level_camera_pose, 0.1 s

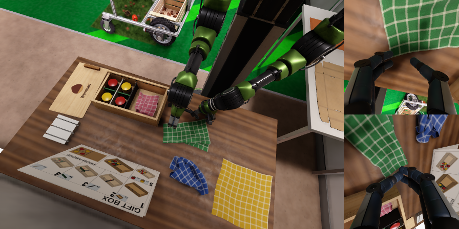R 54 693 264, -13 92 -36, -31 -38 -87, 0, tips 0 -5 144, 12 3 146, -12 3 146. L 219 765 335, 0 100 0, -100 0 9, 35, tips 0 27 145, 12 -26 147, -12 -25 147. Base. Camera 813, 6 91 41, 100 -7 0
R514673316487592464469462413000t500500500i500500500m500500500 L555691334500600500400500509035t500500500i500500500m500500500 B500500500

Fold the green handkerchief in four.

Rt500501499i500499499m500499500 L554691333500600500400500494036t500501501i500499500
